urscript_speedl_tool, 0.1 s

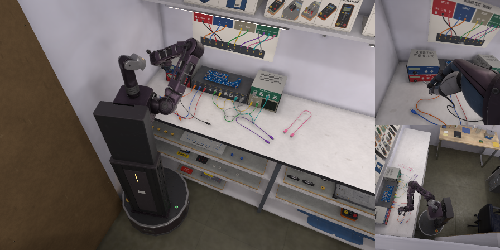R -183 1004 1363, -28 88 39, 81 0 59, 6, tips 12 25 107, 19 43 106, 3 44 107, -11 38 101, -23 40 92. Base. Camera 2125, -2 76 65, 100 3 0

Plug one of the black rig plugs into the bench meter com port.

speedl(in_tool([-0.031, 0.072, 0.006, 0.00, 0.00, 0.00]), a=5)
rq_move(255)
set_thumb([0.000, 0.000, 0.000])
set_index([0.000, 0.000, 0.000])
set_middle([0.000, 0.000, 0.000])
set_ring([0.000, 0.000, 0.000])
set_little([0.000, 0.000, 0.000])
set_base([0.000, 0.000, 0.00])
